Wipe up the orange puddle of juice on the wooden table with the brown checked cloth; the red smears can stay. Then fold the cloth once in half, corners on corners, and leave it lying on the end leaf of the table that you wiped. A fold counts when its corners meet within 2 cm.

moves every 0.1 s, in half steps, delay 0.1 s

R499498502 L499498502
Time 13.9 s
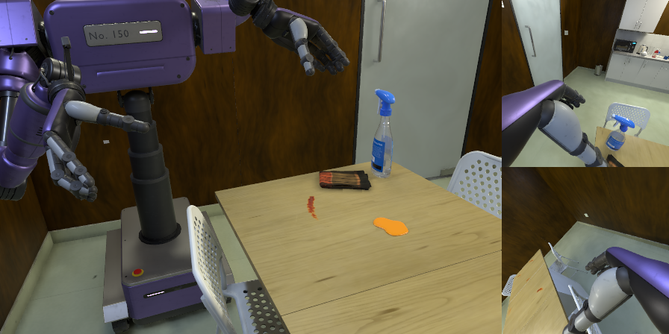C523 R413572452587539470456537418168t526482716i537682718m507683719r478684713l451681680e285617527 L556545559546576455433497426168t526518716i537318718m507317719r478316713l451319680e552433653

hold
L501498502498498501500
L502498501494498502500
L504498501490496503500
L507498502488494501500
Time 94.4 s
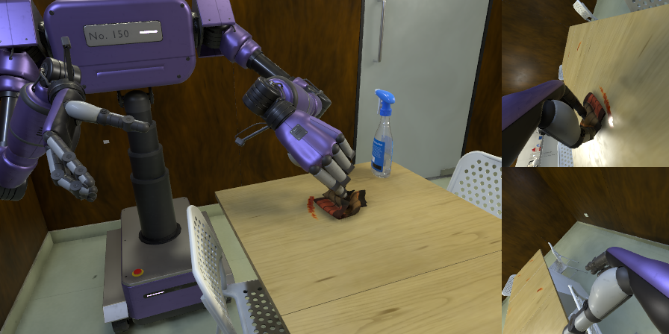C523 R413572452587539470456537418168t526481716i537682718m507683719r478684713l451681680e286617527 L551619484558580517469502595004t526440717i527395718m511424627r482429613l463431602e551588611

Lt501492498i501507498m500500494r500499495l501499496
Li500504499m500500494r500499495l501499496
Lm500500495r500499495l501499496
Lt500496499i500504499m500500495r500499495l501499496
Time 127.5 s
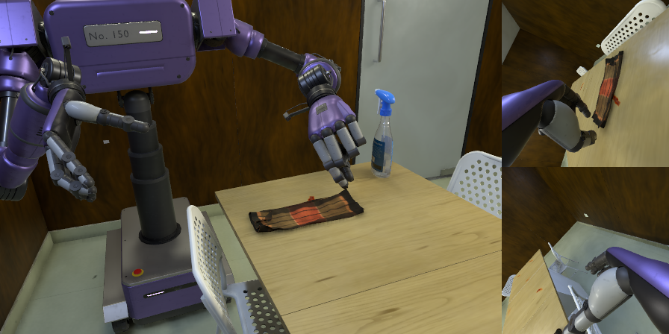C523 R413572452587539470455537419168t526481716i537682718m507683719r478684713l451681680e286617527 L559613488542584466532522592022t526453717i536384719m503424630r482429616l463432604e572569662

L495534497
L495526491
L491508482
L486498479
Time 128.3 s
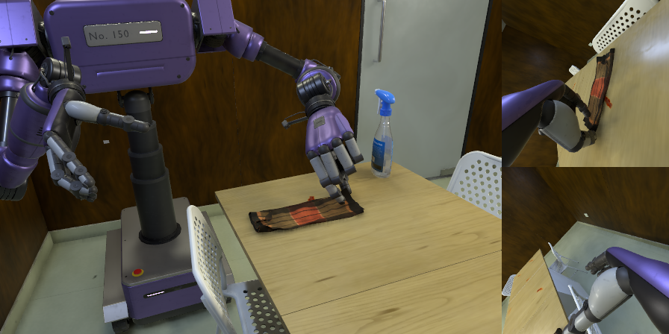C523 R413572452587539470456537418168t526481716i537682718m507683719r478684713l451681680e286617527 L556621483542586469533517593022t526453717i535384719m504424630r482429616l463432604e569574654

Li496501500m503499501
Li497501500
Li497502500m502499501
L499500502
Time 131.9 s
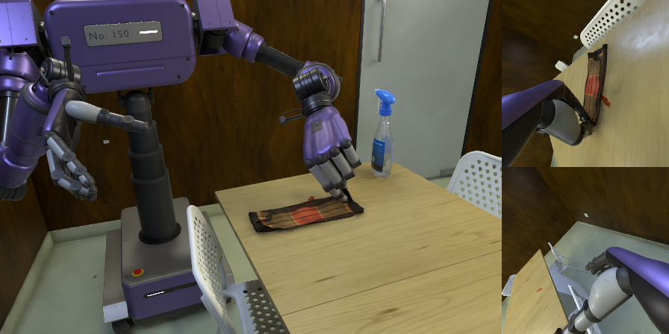C523 R413572452587539470456537418168t526481716i537682718m507683719r478684713l451681680e286617527 L556622482547587484534499594000t527431715i529404717m512422610r483425598l461427589e568575640

L500488500i501505499
L498480499
L498476499496500501500t501494499
L498478499493498504500i500506498
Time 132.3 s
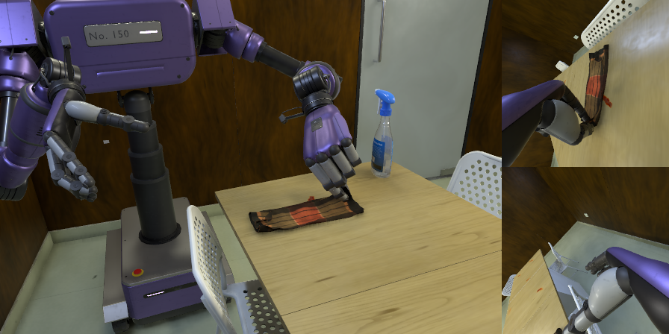C523 R413572452587539470456537418168t526481716i537682718m507683719r478684713l451681680e286617527 L556620482547587484534499594000t527431715i529404717m512422609r483425598l461427589e568574639

L498480501489496505500t500493498
L498480499485496504500i501507498
L498480499483496505500
L498484499486498504500
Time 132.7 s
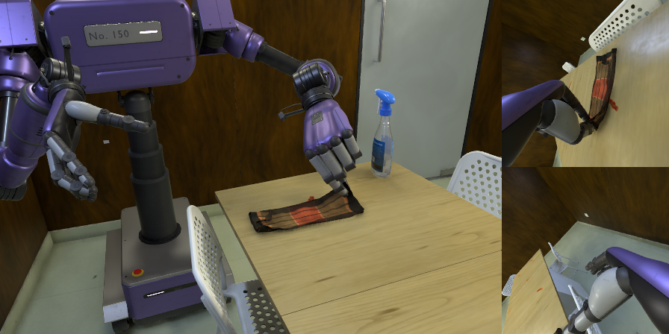C523 R413572452587539471456537418168t526481716i537682718m507683719r478684713l451681680e286617527 L555615480545586477532509594000t527430716i529404717m512422609r483425598l461427589e568575645

L498490501492498502500
Lt501493498
hold
hold
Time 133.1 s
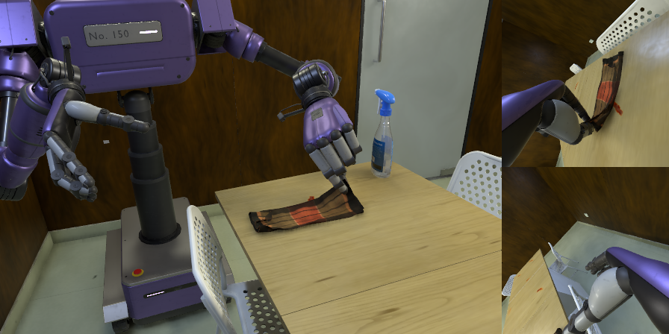C523 R413572452587539470456537418168t526481716i537682718m507683719r478684713l451681680e286617527 L554614480543586473530515594000t527431716i529404717m512422609r483425598l461427589e568575646

hold
hold
hold
hold
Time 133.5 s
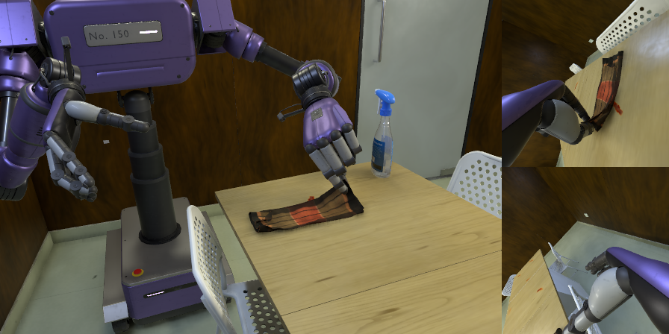C523 R413572452587539470456537418168t526481716i537682718m507683719r478684713l451681680e286617527 L555614480544586473530514594000t527431716i529404718m512422609r483425598l461427589e568575646

hold
hold
L502508506
L503518510
L503524512
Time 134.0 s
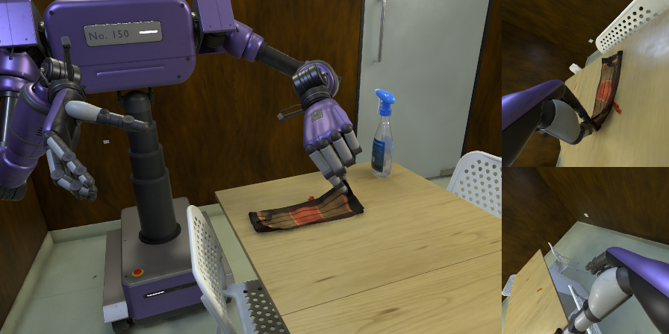C523 R413572452587539470456537418168t526481716i537682718m507683719r478684713l451681680e286617527 L555615480544586473530514594000t527431716i529404718m512422609r483425598l461427589e568575646

L505522509502502499500
L504520505509506495500
L501520504515506494500
L499512502512504497500
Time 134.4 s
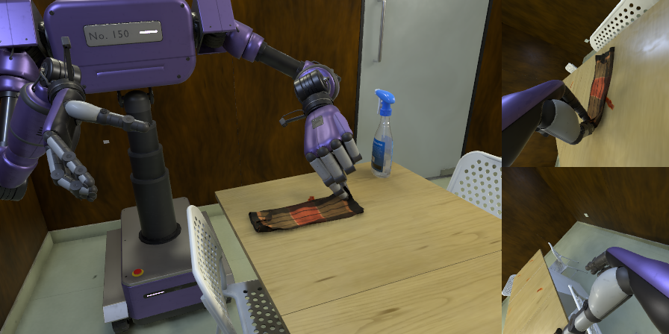C523 R413572452587539470456537418168t526481716i537682718m507683719r478684713l451681680e286617527 L556620482545586476533509594000t527431716i529404718m512422609r483425598l461427589e568575647

hold
hold
hold
hold
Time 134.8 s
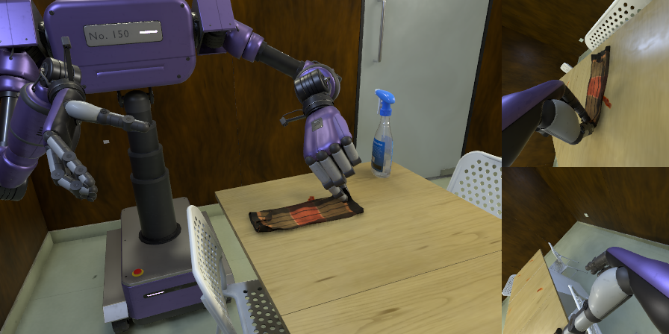C523 R413572452587539470456537418168t526481716i537682718m507683719r478684713l451681680e286617527 L555621482545587478534506594000t527431716i529404718m512422609r483425598l461427589e568575645

Lt500496499i500504499m499500503r499501502l501501502
Lt499505500i499496500m499501508r500505505l501501505
Lt499513502i498489502m499502517r500506511l502505510
Lt499514502i498487502m500501511r500502509l501503508
Lr500500507
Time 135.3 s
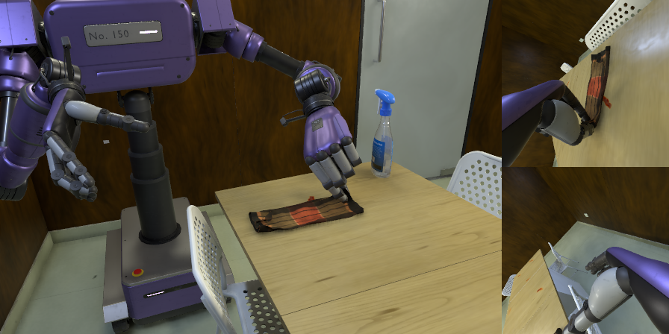C523 R413572452587539470456537418168t526481716i537682718m507683719r478684713l451681680e286617527 L555621482545587478534506594000t526435716i528400718m511424618r483430604l462429594e568575645

Lm500500504r500500504l500500503
Lm500500504r500500504l501500503
Lm499500504r500500504l501500503
Lm500500503r500500503l501500503
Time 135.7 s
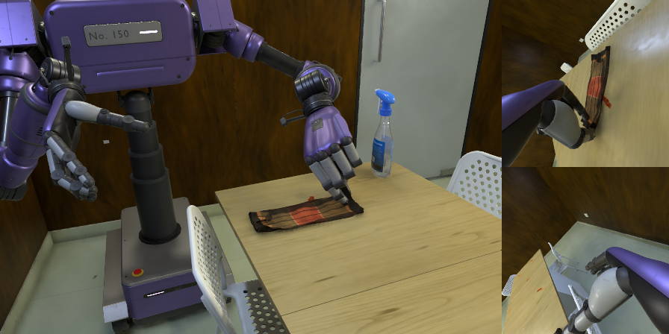C523 R413572452587539470456537418168t526481716i537682718m507683719r478684713l451681680e286617527 L555621482545587478534506594011t526445718i527391720m511424627r483430612l462431601e568575645

Lr500500503
Ll500501502
hold
Lt500498500i500502500
hold
Lt501494499i501506499m499500498r500499497l501499498
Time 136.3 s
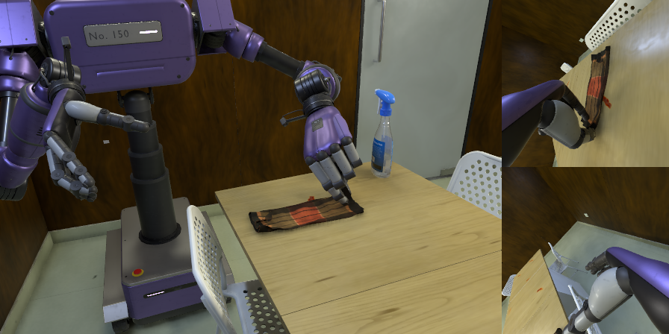C523 R413572452587539470456537418168t526481716i537682718m507683719r478684713l451681680e286617527 L555621482545587478534506594011t526445718i527391720m511424630r483430616l462432604e568575645

Lt500496500i500504500m499500500r500499500l501500500
Lt500495499i500505499m500500499r500500499l501500499
Lt501492498i501508498m500500495r500499495l500499496
Lt500501500i500500501m500500499r500500499l500500499
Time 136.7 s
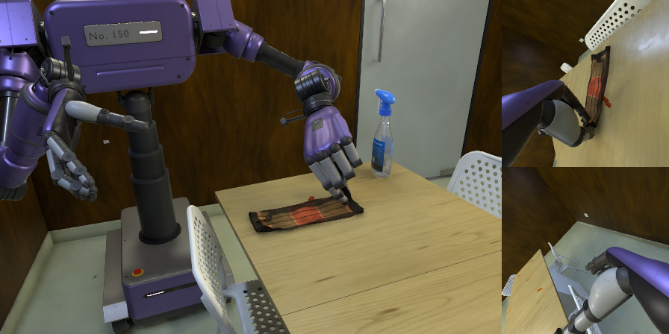C523 R413572452587539470456537418168t526481716i537682718m507683719r478684713l451681680e286617527 L555621482545587478534506594003t526440717i527396719m511424629r483429615l463432604e568575645

Lt500503501i500497501m500500502r500500502l500500502
Li499496501l500500503
Ll500500502
Lm500500501
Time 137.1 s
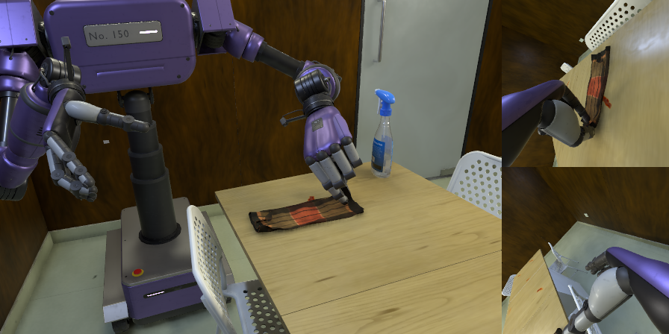C523 R413572452587539470456537418168t526481716i537682718m507683719r478684713l451681680e286617527 L555621482545587478534506594004t526440718i528396719m511424629r483429615l462431604e568575645

R499498502 L499498502
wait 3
L501490502
L499484502
L499484502
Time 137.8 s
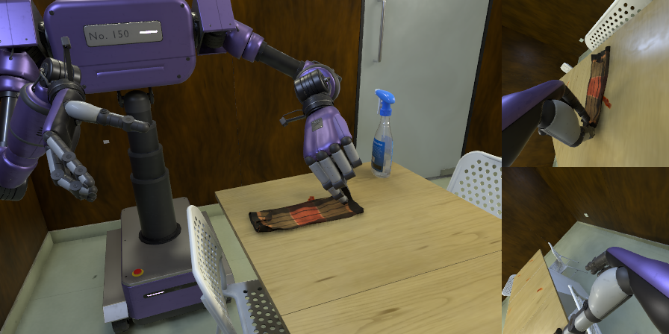C523 R413572452587539470456537418168t526481716i537682718m507683719r478684713l451681680e286618527 L555621482545587478534506594004t526440718i527396719m511424630r483429615l462432604e568575645

hold
hold
L501500502
Lt500498500i500501500
